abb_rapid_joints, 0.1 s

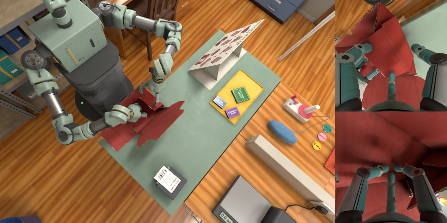R joints 69 24 -58 99 -132 106 130, 514 -9 882, 5 47 -88, 9 88 47, 14, tips 0 -14 145, 14 8 147, -14 8 146. L joints 90 32 -73 98 -118 112 121, 503 90 954, 0 -27 -96, 0 96 -27, 96, tips 0 58 147, 49 -27 146, -48 -25 147. Torso joints 267. Base. Camera 762 -199 1919, -13 28 -95, 73 68 10
T_ROB_R: MoveAbsJ [69.1,24.1,-58.3,99.0,-132.3,105.8,129.8], vmax, fine, tool0;
T_ROB_R: g_MoveTo 14.4;
T_ROB_R: Set_thumb [0.0,-14.1,145.2];
T_ROB_R: Set_index [13.7,8.1,146.6];
T_ROB_R: Set_middle [-13.6,7.7,146.4];
T_ROB_L: MoveAbsJ [90.4,32.0,-73.5,98.1,-117.8,111.9,120.9], vmax, fine, tool0;
T_ROB_L: g_MoveTo 96.3;
T_ROB_L: Set_thumb [0.0,57.8,146.7];
T_ROB_L: Set_index [49.1,-27.2,146.5];
T_ROB_L: Set_middle [-48.4,-25.2,146.9];
Set_torso [267.2];
Set_base [0.0,0.0,0.0];

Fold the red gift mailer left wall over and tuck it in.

T_ROB_R: MoveAbsJ [68.5,24.1,-58.5,98.8,-132.5,105.5,129.7], vmax, fine, tool0;
T_ROB_R: g_MoveTo 26.9;
T_ROB_R: Set_thumb [0.0,-33.1,152.2];
T_ROB_R: Set_index [13.9,8.2,146.2];
T_ROB_R: Set_middle [-13.6,7.8,146.4];
T_ROB_L: MoveAbsJ [91.4,30.1,-73.2,96.9,-117.4,112.6,121.5], vmax, fine, tool0;
T_ROB_L: g_MoveTo 87.2;
T_ROB_L: Set_thumb [0.0,53.3,146.7];
T_ROB_L: Set_index [44.1,-25.2,146.5];
T_ROB_L: Set_middle [-42.9,-24.7,147.0];
